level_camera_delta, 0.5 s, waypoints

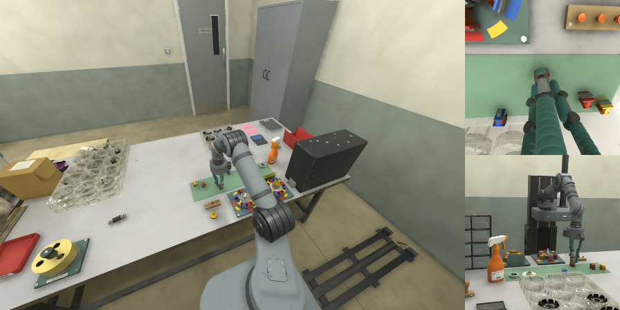R -79 780 642, 0 100 0, -42 0 -91, 22. Base. Camera 820, 0 64 77, 100 0 0

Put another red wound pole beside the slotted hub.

R507440498500494500478
